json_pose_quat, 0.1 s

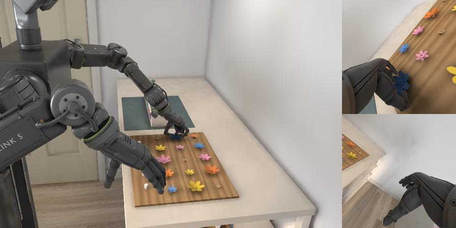R 360 -440 286, 0 0 -100, 100 0 0, 81, tips 13 -10 103, 18 89 104, 3 90 105, -11 90 102, -24 88 86. L 520 220 14, 0 0 -100, -99 14 0, 30, tips 13 -10 91, 13 -68 92, 5 -37 63, -8 -33 55, -17 -33 50. Base. Camera 376 -924 661, 9 90 -42, 100 -8 4
{"right": {"position": [0.360, -0.440, 0.286], "rotation": [0.001, -0.707, -0.707, 0.000], "gripper": 0.081, "thumb": [0.013, -0.010, 0.103], "index": [0.018, 0.089, 0.104], "middle": [0.003, 0.090, 0.105], "ring": [-0.011, 0.090, 0.102], "little": [-0.024, 0.088, 0.086]}, "left": {"position": [0.520, 0.220, 0.014], "rotation": [0.001, -0.655, 0.756, 0.001], "gripper": 0.030, "thumb": [0.013, -0.010, 0.091], "index": [0.013, -0.068, 0.092], "middle": [0.005, -0.037, 0.063], "ring": [-0.008, -0.033, 0.055], "little": [-0.017, -0.033, 0.050]}, "base": [0.000, 0.000, 0.000]}

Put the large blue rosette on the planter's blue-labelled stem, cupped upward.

{"left": {"position": [0.521, 0.220, 0.014], "gripper": 0.028, "thumb": [0.013, -0.012, 0.091], "index": [0.013, -0.066, 0.092], "ring": [-0.008, -0.034, 0.055]}}
